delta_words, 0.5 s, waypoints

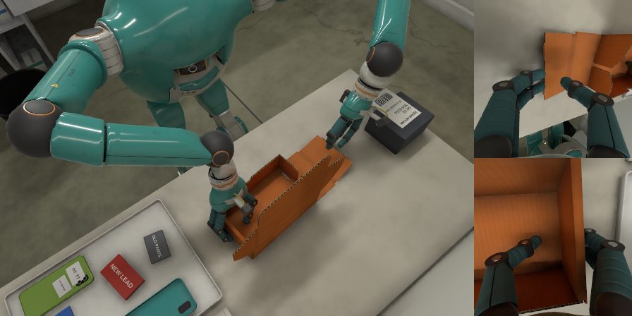R -37 772 270, 14 93 -34, -78 -11 -61, 41, tips 0 -26 144, 12 32 146, -12 32 146. L 216 743 481, -32 90 -29, -68 -43 -59, 22, tips 0 20 145, 12 -19 147, -12 -19 147. Base. Camera 794, -4 86 51, 100 5 0

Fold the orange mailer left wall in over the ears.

R down 3 tipaway 0 open 3t500496502i500499500m500499501 L left 23 up 7 near 22 tipnear 4 tipleft 4 open 1t500500500i500500500m500500500 B500500500
